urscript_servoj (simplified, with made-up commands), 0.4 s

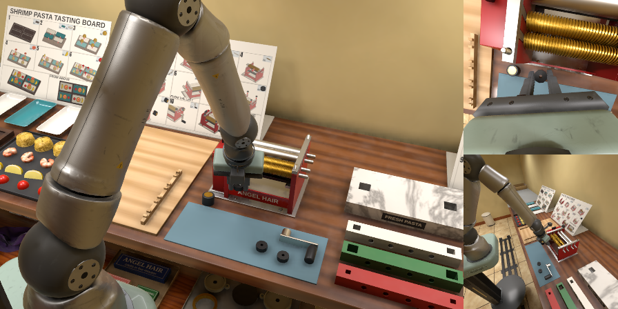R joints 22 30 5 124 41 13 -72, 510 -103 78, 33 10 -94, 27 -96 0, 25. Torso joints 590. Base. Camera -286 -372 777, 76 28 -59, 35 -94 2
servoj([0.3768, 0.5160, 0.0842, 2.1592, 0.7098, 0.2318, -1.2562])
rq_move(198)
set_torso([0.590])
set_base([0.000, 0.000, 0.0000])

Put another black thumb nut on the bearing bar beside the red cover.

servoj([0.3179, 0.4527, -0.0228, 1.9493, 0.3805, 0.6238, -1.3955])
rq_move(255)
set_base([0.000, 0.000, -0.0001])
